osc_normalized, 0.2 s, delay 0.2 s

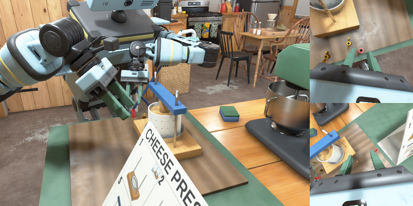R 625 -291 229, 43 44 -79, 71 -70 0, 52. L 322 -69 79, 34 -36 -87, -74 -67 -1, 36. Base. Camera 1060 -555 476, -71 57 -42, 63 78 0

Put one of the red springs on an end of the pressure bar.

[0.000, 0.000, 0.000, 0.000, 0.000, 0.000, 0.06, 0.024, -0.022, -0.116, 0.000, 0.000, 0.007, 0.34, 0.000, 0.000, 0.000]
